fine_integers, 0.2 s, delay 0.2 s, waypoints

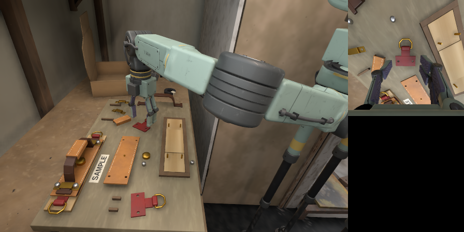R 697 -244 66, 0 1 -100, -75 66 1, 68. Base. Camera 716 332 436, -19 -82 -53, -98 19 6
69690,-24376,6645,12914,-28620,-107,6770,0,0,0

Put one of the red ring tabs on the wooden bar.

69690,-24376,6245,12901,-28640,-23,6771,1,0,0
